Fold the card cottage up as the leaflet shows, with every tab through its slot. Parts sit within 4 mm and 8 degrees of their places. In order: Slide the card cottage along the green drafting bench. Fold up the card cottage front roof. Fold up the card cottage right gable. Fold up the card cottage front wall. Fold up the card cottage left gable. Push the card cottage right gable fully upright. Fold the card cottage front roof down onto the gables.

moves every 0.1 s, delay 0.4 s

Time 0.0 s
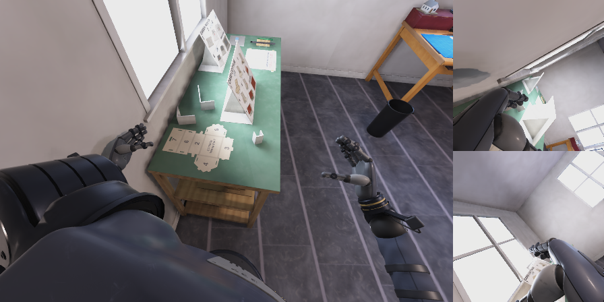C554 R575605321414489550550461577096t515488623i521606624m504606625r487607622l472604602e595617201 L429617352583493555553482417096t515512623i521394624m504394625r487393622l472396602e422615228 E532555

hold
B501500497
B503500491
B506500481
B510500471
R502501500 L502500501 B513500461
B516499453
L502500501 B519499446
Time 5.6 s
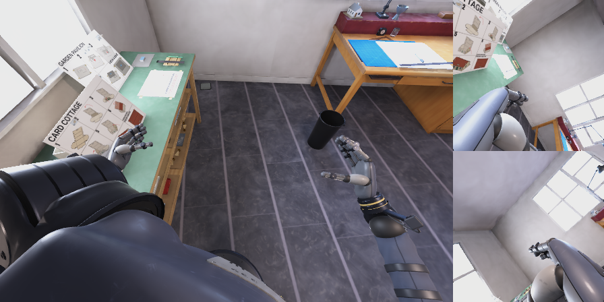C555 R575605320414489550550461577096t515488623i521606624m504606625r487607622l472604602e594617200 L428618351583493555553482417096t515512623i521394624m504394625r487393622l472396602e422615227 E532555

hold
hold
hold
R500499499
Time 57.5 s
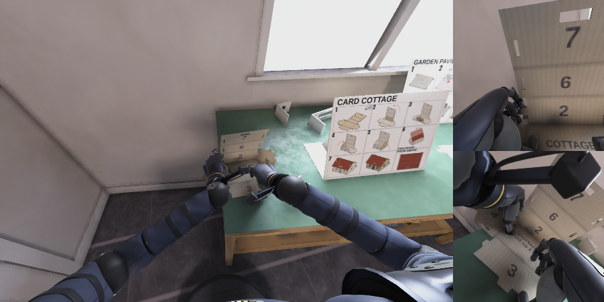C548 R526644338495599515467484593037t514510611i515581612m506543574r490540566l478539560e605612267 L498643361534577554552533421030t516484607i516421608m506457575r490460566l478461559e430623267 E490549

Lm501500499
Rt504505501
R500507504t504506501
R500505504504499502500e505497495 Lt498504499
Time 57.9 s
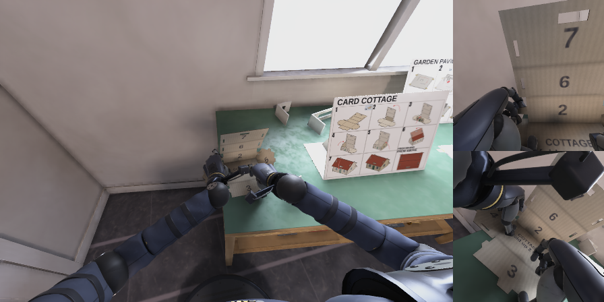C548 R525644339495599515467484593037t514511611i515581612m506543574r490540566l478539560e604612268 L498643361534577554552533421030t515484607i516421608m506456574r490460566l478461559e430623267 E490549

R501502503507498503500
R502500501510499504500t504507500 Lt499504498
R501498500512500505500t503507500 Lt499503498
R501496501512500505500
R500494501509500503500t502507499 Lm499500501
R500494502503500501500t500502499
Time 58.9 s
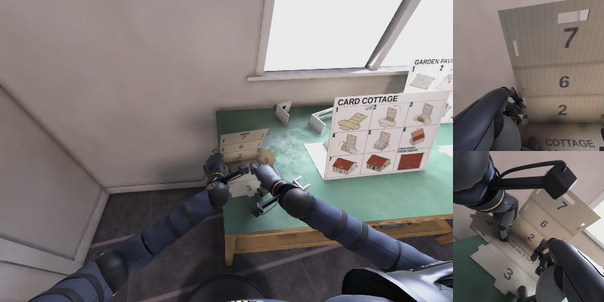C548 R526641339488593534467464587030t518517611i515581612m506543574r490540566l478539560e608611258 L498643361534577554552532421031t516485607i516421608m506457574r490460566l478461559e430623266 E490549

hold
hold
hold
R503504495499502500500t501504496i501496495 L500506501t499504500i499499502m501500500
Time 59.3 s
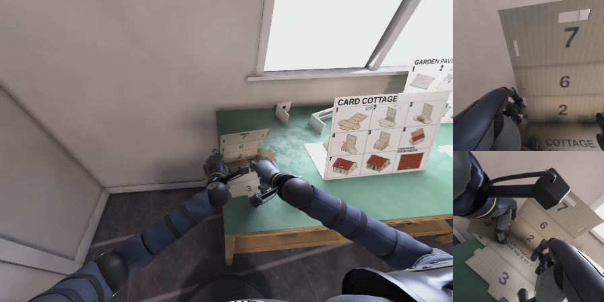C548 R525639340491596525466473590034t516513611i515581612m506543574r490540566l478539560e608610264 L498643360534577554552532421031t516485607i516421608m506457574r490460566l478461559e430623266 E490549

R505507491498503500500t501505496 Lt499505500
R506510489497504500500t500501500i500500499 L500506501
R506512490498504499500t500504499i500497499m500500499r500500499l500500499 Lt499504500
R503509494t500501498i500498499m500501500r499500500l501500500
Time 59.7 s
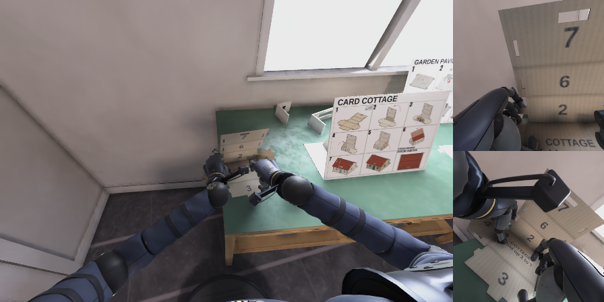C548 R526639340492597524466474590034t515513611i515581612m506543574r490540566l478539560e607610266 L498643361535577554552532421031t516485607i516421608m506457574r490460566l478461559e430623266 E490549

R501506498t500501498m500500501r499500500 L500507500t500503500m499500500
R501503500499500500500m500500501r500500501
Lt500504500
L501506500
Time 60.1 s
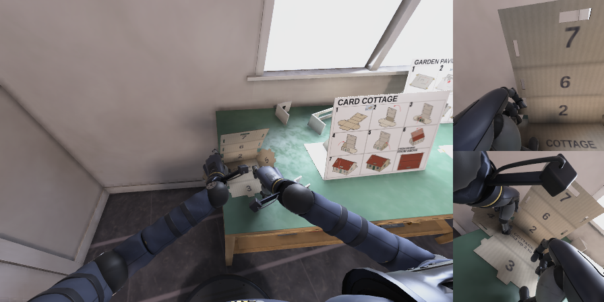C548 R528643335493597522471477593027t516517608i516576608m506544574r490540566l478539559e608611261 L498643361535577554552532421033t516487608i515420610m507457574r490460566l478461559e430622266 E490549

Lt499504501
R500501502 Lt499505501
R500505504
R499509506 Lt498505501
R499507506 Lt498506501
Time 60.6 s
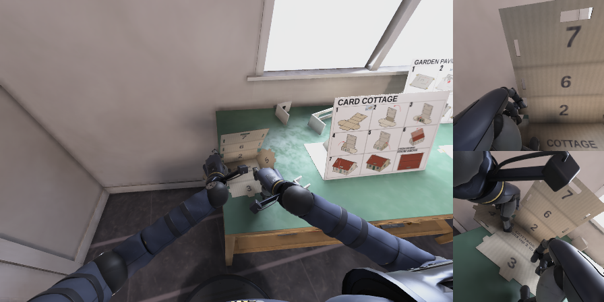C548 R528644335493598521471478593027t516518607i516576607m506544575r490540566l479539560e608611261 L498643361535577554552532421034t518487608i515420610m506457574r490460566l478461559e430622266 E490549

R499504506
R499504507 Lt497507501
R499504508t501501500 Lt497508500
R499503506501500500500
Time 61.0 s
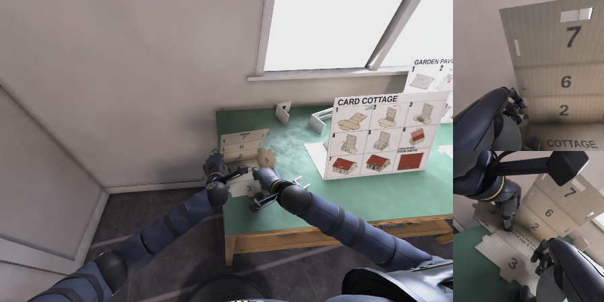C548 R528645336493597521471478593027t516517606i516576607m506544575r490540566l479539560e607611261 L498643361535577554552532421034t518487609i515420610m506457574r490460566l478461559e430623266 E490549

R499502505503500501500 Lt496508500
R499500504504500502500t501502499 Lm501500500
R500499503505500502500t501503499
R500498503
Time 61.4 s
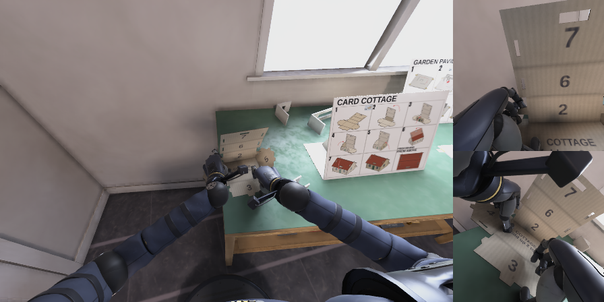C548 R527645338494598521471478593029t515516607i516576607m506544575r490540566l479539560e606612263 L497643361534576554552533421034t519488609i515420610m506457574r490460566l478461559e430623267 E490549

R499496502503500501500t501503499
R499494503
R499494503
R500494503499500499500t500500499 Lt495507499m499500500
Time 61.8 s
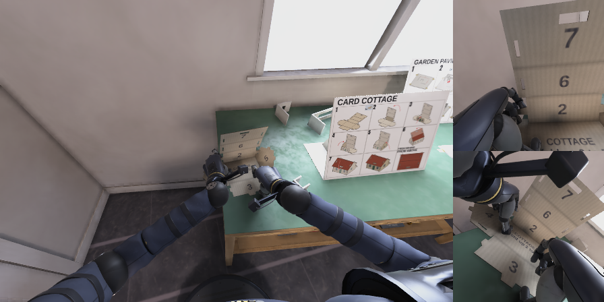C548 R527645338492596525471473592028t516517607i516576607m506544575r490540566l479539560e607612261 L497643361534576555552533421035t519488609i515420610m507457574r490460566l478461559e430623267 E490549

R500494503496500499500t500499500
R500494504494500498500
R499494504494500498500t499499501e498497517
R499496503e499497511
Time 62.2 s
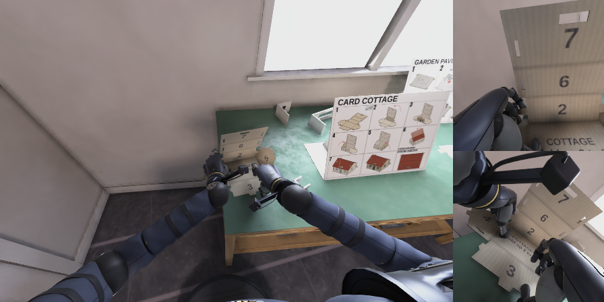C548 R527642339491596527471471591025t517519606i516576607m506544575r490540566l479539560e607612260 L498643361534576555552533421035t519489609i515420610m507457574r490460566l478461559e430623266 E490549

hold
Lm500499501
Lt494507499
R500501500499499500500
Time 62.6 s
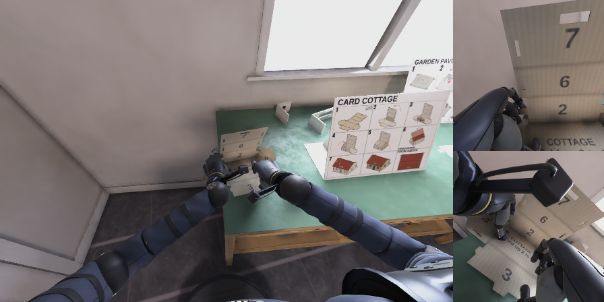C548 R527640340494598520471479593026t516518606i516576607m506544575r490540566l479539560e606611266 L498643361535576555553532421035t519489609i515420610m506457574r490460566l478461559e430623266 E490549

R500503496498493500500
R500505492497486500500
R500507490496482501500
R500509491496483501500
R500511495497489501500
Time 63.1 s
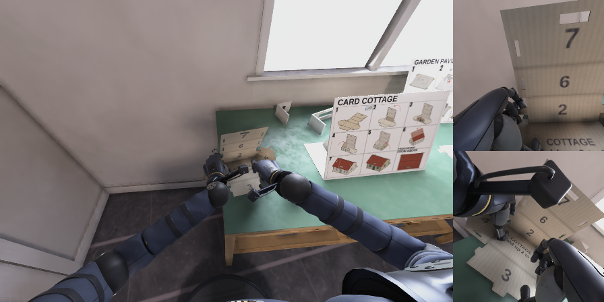C548 R527640340494598519470480593027t516518607i516576607m506544575r490540566l479539560e606610267 L498643361535576555553533421036t518489609i515420610m506456574r490460566l478461559e430623266 E490549

R499511499499495501500
R500510502
R500508503500499500500
R499505505
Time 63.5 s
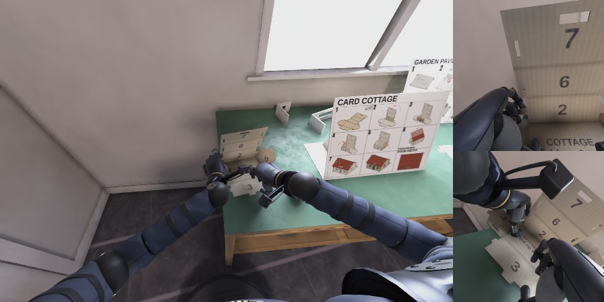C548 R526643336490599513449484585027t516518607i516576607m506544575r490540566l479539560e614602268 L498643361534576555553533421036t518489609i515420610m506456574r490460566l478461559e430623266 E490549

R499505506t500499500 Lm500501500
R498505507 Lm500501500
R498504506t500499500
R499502504502501502500
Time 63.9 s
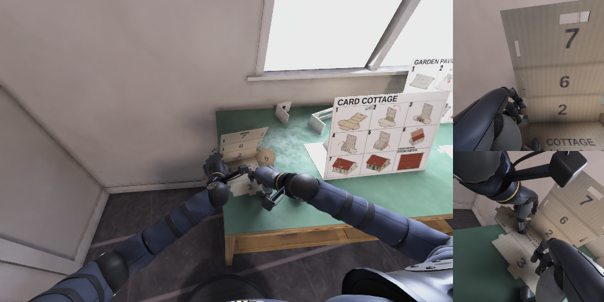C548 R526646336489599512445484582026t516518606i516576607m506544575r490540566l479539560e614602268 L498643361534576555553533421036t518489609i515420610m506456575r490460566l478461559e430623266 E490549

R499499503505501504500
R499497503506500504500t500502499 Lm500500499
R499495503505500503500
R499493504
